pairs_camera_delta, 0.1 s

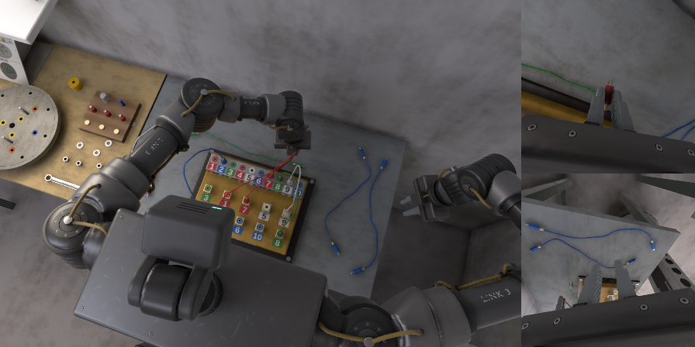R 405 93 1042, -26 32 91, 12 95 -30, 21. L 110 -80 1243, 13 24 96, 99 3 -14, 12. Base. Camera 1238, -4 -30 -95

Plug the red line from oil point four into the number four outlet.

R: position x=+5 y=+1 z=+3 rotation rx=+0.0 ry=-0.4 rz=+0.1 | L: position x=+8 y=+7 z=-6 rotation rx=-1.4 ry=-2.1 rz=+2.0 grip=-12
